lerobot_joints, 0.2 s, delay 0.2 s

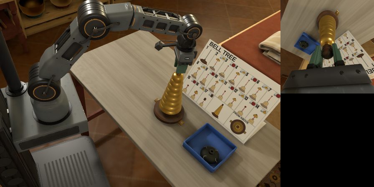R joints 12 31 74 0 75 7, 576 -109 1034, 0 -1 -100, 32 95 -1, 28. Torso joints 458. Base. Camera 54 -736 1734, 33 58 -74, 91 -41 8
{"j1.pos": 11.8, "j2.pos": 31.1, "j3.pos": 73.6, "j4.pos": -0.5, "j5.pos": 75.1, "j6.pos": 7.0, "grip.pos": 30, "t1.pos": 457.9, "forward.pos": 0.0, "left.pos": 0.0, "turn_left.pos": 0.0}

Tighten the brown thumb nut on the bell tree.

{"j1.pos": 11.9, "j2.pos": 31.0, "j3.pos": 73.7, "j4.pos": 0.0, "j5.pos": 74.7, "j6.pos": 59.5, "grip.pos": 25, "t1.pos": 457.9, "forward.pos": 0.0, "left.pos": 0.0, "turn_left.pos": 0.0}
